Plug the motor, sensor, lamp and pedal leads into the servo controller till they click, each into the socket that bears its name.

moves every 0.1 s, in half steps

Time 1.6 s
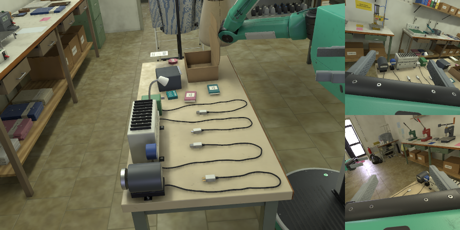C532 R558552523451508413413506550110e563615630 L573567409408507538537496593110e671639363

R503498503 L503498503500500500460
L497506506500500500460
L491516511500500500460
L481530518500500500469
L474540522
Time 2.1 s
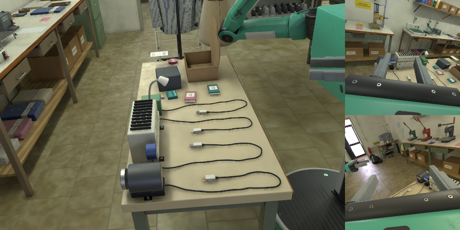C532 R558552523451508413413506550110e563615630 L570572412408507537537496593050e671641364

L468548525
L467552526
L466554525
L464554523
L464556523e506504503
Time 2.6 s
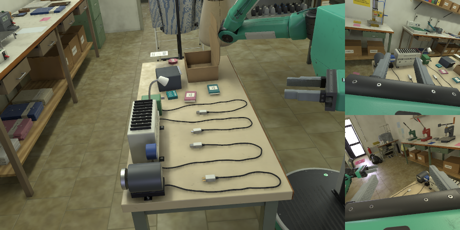C532 R558552523451508413413506550110e563615630 L560587418408507537537496593050e673645366

L463554522e503504500
L464556521499500499500e496498499
L463556519499498496500e490492496
L462560518497496486500e480474486
L462562518495494474500
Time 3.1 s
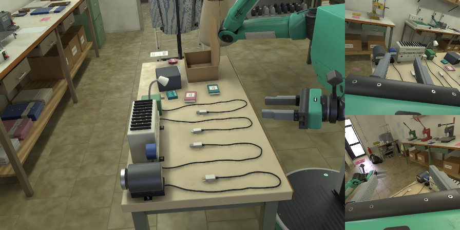C532 R558552523451508413413506550110e562615630 L550601422407512536536495593050e671643365

L463562516492490466500
L463562514492490463500
L464564509491488464500e440456481
L466566508492488466500e424504502
L466566511494490465500e409530515
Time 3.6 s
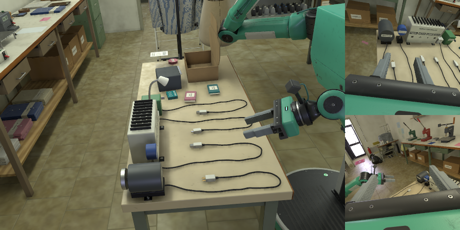C532 R558552523451508413413506550110e563615630 L539620425414545524523492597050e657631360

L466566511492492463500
L466564511491492464500
L469564511492490466500
L470564509492490466500
L470564507491490464500
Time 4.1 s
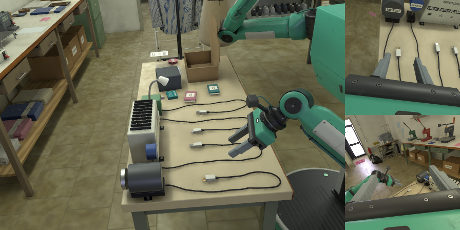C532 R558552523451508413413506550110e562615630 L530638428431572513512494599050e634640367

L470564507491490464500
L472564505492488466500
L477560502493490467500
L482556501493492470500
L487546501495492477500
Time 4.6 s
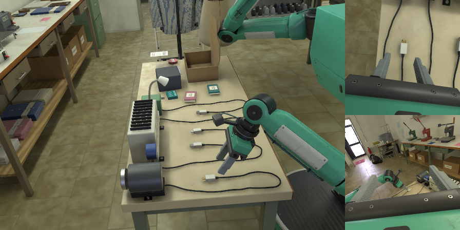C532 R558552523451508413413506550110e562615630 L523653428453588503503498600050e617644376

L493534501495494483500
L497518500497496489500
L500504500
L503500500500500500500
hold
